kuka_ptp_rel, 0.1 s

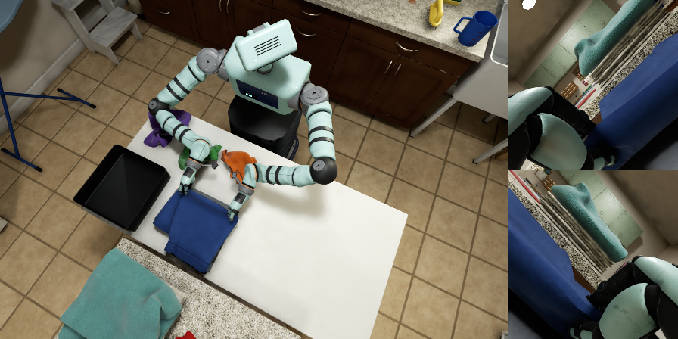R joints 64 45 -58 115 24 -95 108, 609 -99 868, 57 -1 -82, 82 0 57, 3, tips 14 23 104, 18 38 104, 3 38 106. L joints 106 53 -110 116 34 -89 147, 613 118 869, 57 0 -82, -82 0 -57, 3, tips 14 -26 104, 18 -42 105, 4 -42 105. Torso joints 159. Base. Camera 805 304 2014, -34 -16 -93, -44 90 1

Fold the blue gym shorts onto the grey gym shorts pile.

R: PTP_REL {A1 -0.14, A2 0.12, A3 0.03, A4 0.20, A5 -0.03, A6 -0.04, A7 0.03}
R: GRIP(0.0)
L: GRIP(0.0)
